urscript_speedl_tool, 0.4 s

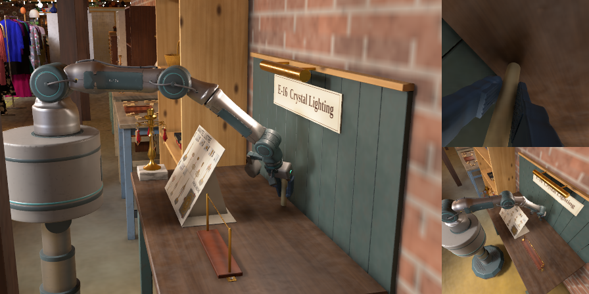R 228 621 1806, 27 86 44, -85 -1 53, 20. Base. Camera 681, 0 24 97, 100 0 0

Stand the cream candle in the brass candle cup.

speedl(in_tool([-0.092, 0.072, -0.204, -0.05, -0.01, -0.10]), a=5)
rq_move(209)
set_base([0.000, 0.000, 0.000])
